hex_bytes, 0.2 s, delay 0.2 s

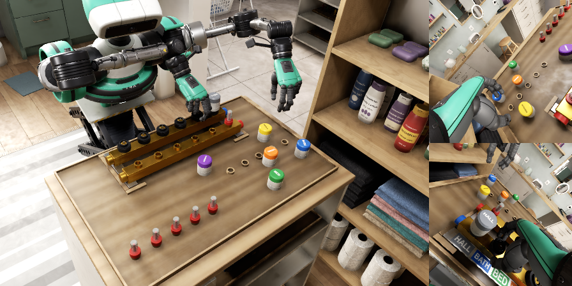R -11 763 1019, 0 100 0, 74 0 -67, 47, tips 15 16 125, 24 77 125, 6 78 125, -10 40 66, -21 39 60. L 246 684 990, -1 100 0, -30 0 95, 47, tips 15 -16 124, 24 -78 125, 6 -78 125, -10 -40 66, -21 -39 59. Base. Camera 1707, 4 66 75, 100 -6 0

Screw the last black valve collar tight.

7F07FC8018028005C7A838008118007FA8088018008017FA800800800800800800800800800800800800813800800800800800800800800800800800800800800800800800800
